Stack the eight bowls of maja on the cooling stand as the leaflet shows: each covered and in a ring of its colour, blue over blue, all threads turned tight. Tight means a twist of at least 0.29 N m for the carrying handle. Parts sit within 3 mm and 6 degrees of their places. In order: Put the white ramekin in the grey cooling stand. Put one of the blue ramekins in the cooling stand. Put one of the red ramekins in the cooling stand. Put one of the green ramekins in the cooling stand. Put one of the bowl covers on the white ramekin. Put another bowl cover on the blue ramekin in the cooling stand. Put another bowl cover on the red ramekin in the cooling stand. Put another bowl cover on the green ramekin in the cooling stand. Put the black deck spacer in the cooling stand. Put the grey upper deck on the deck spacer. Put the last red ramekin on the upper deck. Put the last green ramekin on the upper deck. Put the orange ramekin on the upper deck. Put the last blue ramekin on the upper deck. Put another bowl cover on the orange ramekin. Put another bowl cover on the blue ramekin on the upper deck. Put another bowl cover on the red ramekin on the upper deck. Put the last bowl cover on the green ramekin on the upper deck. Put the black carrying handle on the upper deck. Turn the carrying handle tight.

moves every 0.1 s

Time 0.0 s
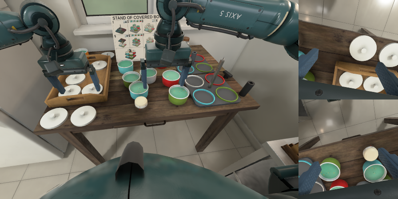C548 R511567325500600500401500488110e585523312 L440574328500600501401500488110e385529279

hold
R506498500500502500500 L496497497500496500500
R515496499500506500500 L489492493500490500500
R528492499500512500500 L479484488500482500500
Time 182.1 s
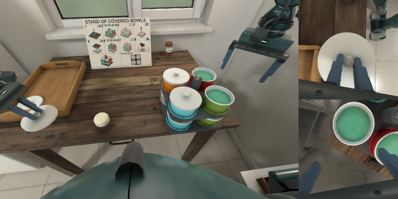C548 R578563337499600500421499562110e623533281 L397593315542591499495501400020e367540242

L555486515500493499500
L555486515500493499500
L555486514500493500500
L555486515500493500500
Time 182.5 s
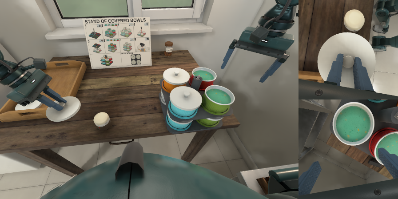C548 R578563337499600500421499562110e623532281 L423586322542591503506501400020e369538252

L555486515500493500500
L555485515500493499500e516493535
L555485514500493499500e519490536
L554486514500493500500
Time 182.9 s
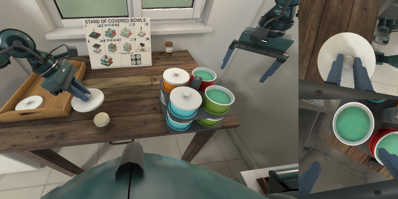C548 R578563337499600500421499561110e623532281 L446580328542591507516500401020e376536267

L551488513500494500500
L540490511501495500500
L527493507501496499500
L513496504
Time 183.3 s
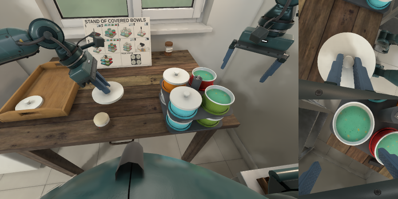C548 R578563337499600500421499562110e623532281 L463576333541591511523501403020e384533279

hold
L500500500500500500500
hold
B501500499
B506501490
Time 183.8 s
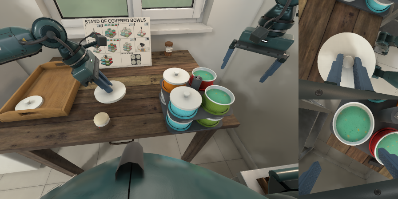C547 R578563337499600500421499561110e623532281 L464576333541590511524501403020e385533279

B516502473
B527502454
B535502442
B537502437
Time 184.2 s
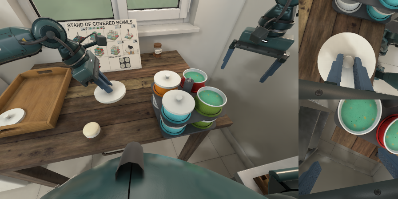C547 R578563337499600500421499562110e624532281 L464576333541590511524501403020e385533279

B535502441
B529501451
B520501467
hold
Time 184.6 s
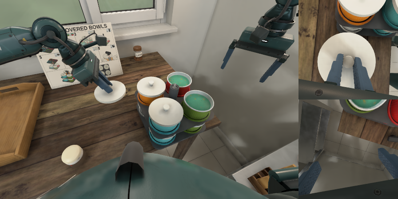C548 R578563337499600500421499561110e623532281 L464576333541591511524500403020e385533279

hold
hold
hold
L500500501
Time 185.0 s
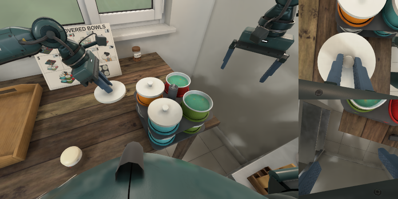C547 R578563337499600500421499562110e623532281 L464576333541590511524501403020e385533279

hold
hold
hold
L502489501
L508478502
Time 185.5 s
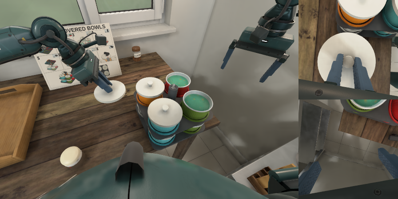C548 R578563337499600500421499561110e623532281 L464574333541590511524501403020e385532279

L526476508500498500500
L544482514500497500500
L555488517500496500500
L557491518500496500500
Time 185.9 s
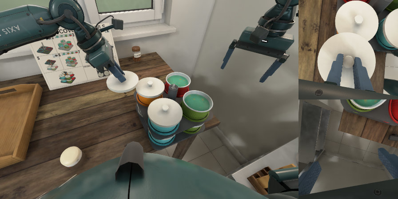C548 R578563337499600500421499561110e623532281 L477567337541590512526500404020e396528290

L557492518501496500500e548488528
L558492518501496500500e551487524
L558492518501496499500
L558492518501496499500
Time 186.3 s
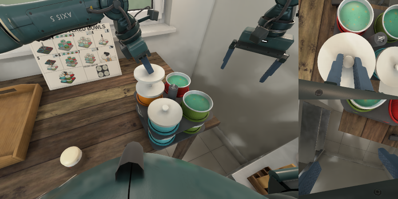C548 R578563337499600500421499561110e623532281 L501563345540591514532500405020e418523300

L558492518501496499500
L556495518501496500500
L548508515501497500500
L537522512501497500500
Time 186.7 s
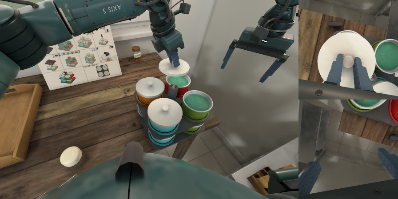C548 R578563337499600500421499562110e623532281 L526562353539591516537500407020e442522305

L520528508
L507525504
L500515501500500499500
hold
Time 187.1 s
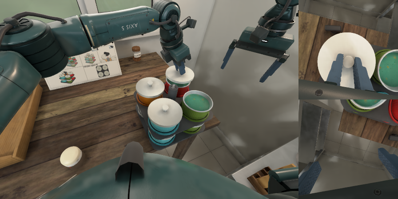C548 R578563337499600500421499561110e623532281 L532571354539590517539500408020e447527305

hold
hold
L499506500
L499511500
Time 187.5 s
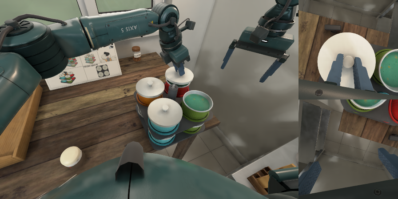C548 R578563337499600500421499561110e623532281 L532572355540590517539500408020e447527305

L500512500
L500510500
L500509500
L500508500
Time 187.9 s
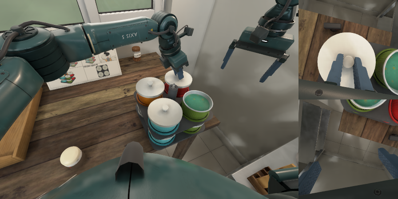C548 R578563337499600500421499562110e623532281 L531577355540590517539500408020e446530306

L500505500
hold
hold
L500501500500500500516
hold
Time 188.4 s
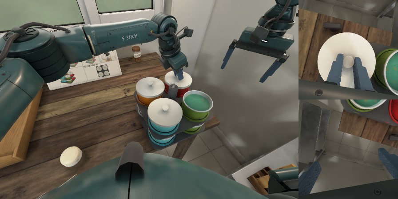C548 R578563337499600500421499562110e623532281 L532578355540590517539500408022e446530306

hold
hold
hold
hold
L498495500
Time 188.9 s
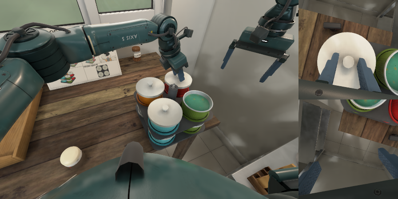C548 R578563337499600500421499562110e623532281 L531578355540590517539500408036e446530306

L495485499500499500500
L482480495499497502500
L463483489498495504500
L448489484497493506500
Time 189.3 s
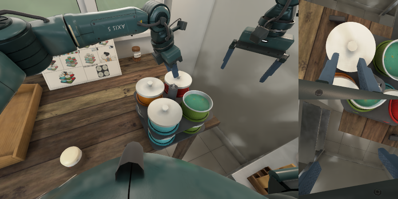C548 R578563337499600500421499561110e623532281 L521571351536592518543500410036e439526305

L442491483497492506500
L442492482496492506509e453484487
L442492482496491506500
L441493482496491507500
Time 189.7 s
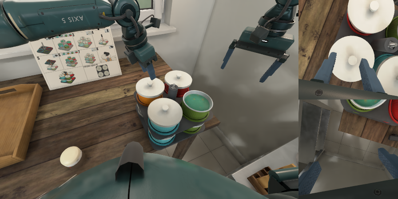C548 R578563337499600500421499561110e623532281 L497568344526595517554501416045e420519300

L441495481495492507500
L441498481495492506500
L442500482495492506500
L441503481495492506500
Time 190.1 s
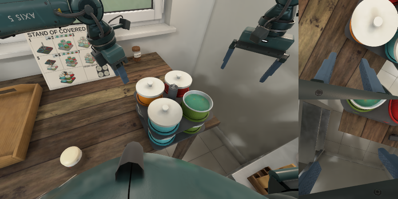C548 R578563337499600500421499562110e623532281 L473567336516598514563500423045e402518291

L441505481494491506500
L441508481494491506500e467501472
L442511482494492506500
L443513482494492505500
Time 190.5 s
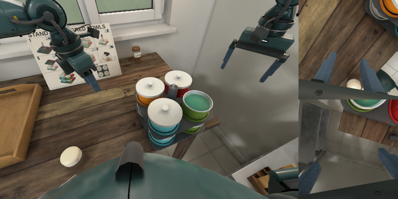C548 R578563337499600500421499562110e623532281 L449570328507599508572500431045e388519280

L444515482494491505500
L445517482495491505500
L445517481494492505500
L445517481494492505500
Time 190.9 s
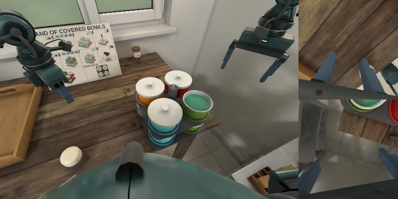C548 R578563337499600500421499562110e623532281 L426577321501600500580500441045e377524267

L445517482494492505500e482509468
L445517482494492504500
L445516482494492504500
L445517481494492504500
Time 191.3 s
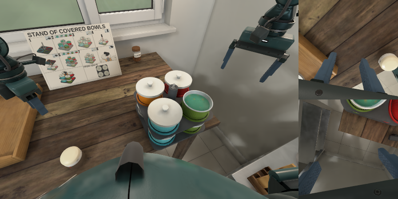C548 R578563337499600500421499562110e623532281 L406583314496600493586500449045e370529254

L445517481494492504500
L446517482494492504500
L446517482493492503500
L446516481493492503500
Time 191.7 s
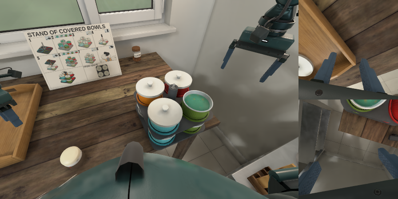C548 R578562337499600500421499562110e623532281 L381591305493598482592499461045e367533244

L445516481494491503500
L446516482494491503500
L446516482493492503500e500502495
L447516482493492503500e500500499
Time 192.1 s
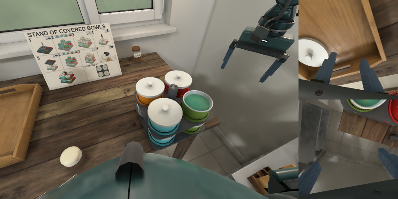C548 R578562337499600500421499561110e623532281 L361598298493596473596499471045e366536239

L447516482494492502500e500502503
L447517482494492502500e502501508
L448516483493493502500e502503515
L455513485494494502500e503504516
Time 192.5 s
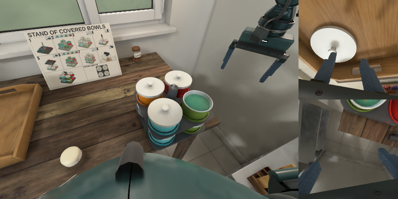C548 R578563337499600500421499561110e623532281 L337605289495592461599499484045e367536242

L467510489496495501500e503504515
L481506495498497501500
L493502499
hold
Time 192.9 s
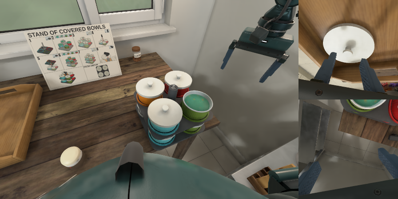C548 R578563337499600500421499561110e623532281 L330608287496591458599499488045e368538247

hold
hold
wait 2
L500501500
hold
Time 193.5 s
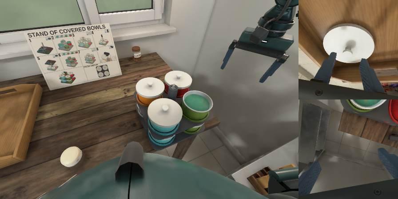C548 R578563337499600500421499562110e623532281 L330608287496591459599499488045e368538247

hold
hold
L499508497
L498516494
L498519492
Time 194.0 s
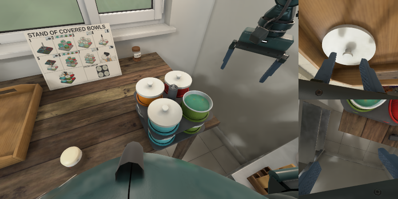C548 R578563337499600500421499562110e623532281 L329610286495591459599499488045e368539247

L498516493
L499510495
hold
hold
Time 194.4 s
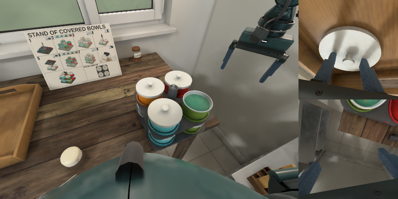C548 R578563337499600500421499561110e624532281 L329615284495591459599499488045e368540246

L501500500500500500467
hold
hold
hold
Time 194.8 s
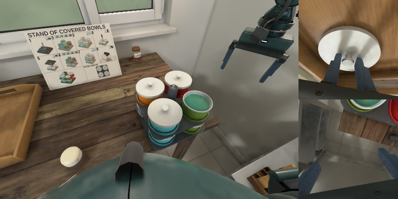C548 R578563337499600500421499562110e623532281 L329615284495591459599499488022e368540246

hold
hold
L500498500
L500488500
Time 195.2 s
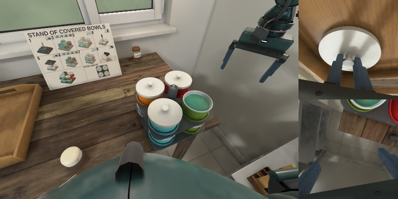C548 R578563337499600500421499561110e624532281 L329615284496591459599499488020e368540246

L499476500
L499461501
L501450500
L508444500500499500500
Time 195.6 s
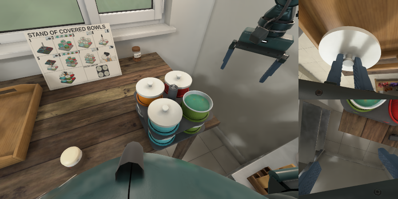C548 R578563337499600500421499562110e623532281 L329598284495591459599499488020e367537242

L518447499500497500500
L533459500499494500500
L547473501499492500500
L555484502499491500500
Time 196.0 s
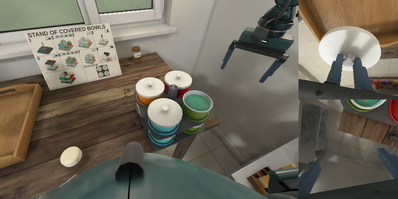C548 R578563337499600500421499562110e623532281 L344582284498591459600500496020e366535236

L558491501499491499500
L559495501499490499500
Re499500500 L560496501500489499500e501490497
L561496501500489499500
